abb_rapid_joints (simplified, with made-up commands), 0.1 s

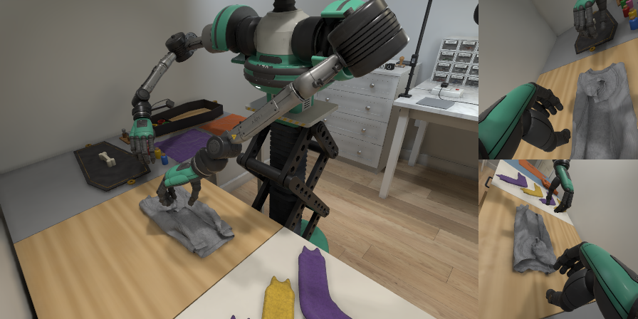R joints 38 81 -62 109 119 -30 -62, 422 -249 874, 13 18 -97, 50 84 22, 36, tips 15 21 124, 21 72 126, 4 72 126, -13 73 122, -27 75 109. L joints 109 34 -138 102 65 -3 32, 488 39 884, 9 -15 -99, -52 84 -17, 35, tips 15 -22 124, 21 -72 125, 4 -72 125, -13 -72 122, -27 -74 109. Torso joints 304. Base. Camera 767 577 1330, -59 -64 -50, -72 69 -5
T_ROB_R: MoveAbsJ [38.4,80.6,-61.7,109.2,119.3,-30.0,-62.5], v10, fine, tool0;
T_ROB_R: g_MoveTo 36.2;
T_ROB_R: Set_thumb [14.6,21.1,124.4];
T_ROB_R: Set_index [20.9,72.3,125.8];
T_ROB_R: Set_middle [4.1,72.3,125.8];
T_ROB_R: Set_ring [-12.6,72.7,121.6];
T_ROB_R: Set_little [-27.2,74.7,109.2];
T_ROB_L: MoveAbsJ [108.6,34.0,-137.5,102.0,65.2,-3.2,32.2], v10, fine, tool0;
T_ROB_L: g_MoveTo 34.8;
T_ROB_L: Set_thumb [15.3,-22.1,124.3];
T_ROB_L: Set_index [21.2,-71.7,125.4];
T_ROB_L: Set_middle [3.9,-72.1,125.4];
T_ROB_L: Set_ring [-12.5,-72.5,121.6];
T_ROB_L: Set_little [-27.3,-74.4,109.0];
Set_torso [303.6];
Set_base [0.0,0.0,0.0];

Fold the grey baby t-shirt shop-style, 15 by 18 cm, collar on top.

T_ROB_R: MoveAbsJ [39.4,78.2,-61.1,106.9,119.2,-36.4,-66.3], v100, fine, tool0;
T_ROB_R: g_MoveTo 36.4;
T_ROB_R: Set_thumb [14.7,20.9,124.4];
T_ROB_R: Set_index [20.9,72.4,125.8];
T_ROB_R: Set_little [-27.2,74.6,109.2];
T_ROB_L: MoveAbsJ [115.4,18.9,-147.2,95.8,52.5,5.6,56.2], v800, fine, tool0;
T_ROB_L: g_MoveTo 34.5;
T_ROB_L: Set_thumb [15.5,-21.8,124.3];
T_ROB_L: Set_index [21.2,-71.3,125.4];
T_ROB_L: Set_little [-27.0,-74.2,109.0];
Set_torso [302.4];
Set_base [0.0,0.2,0.0];
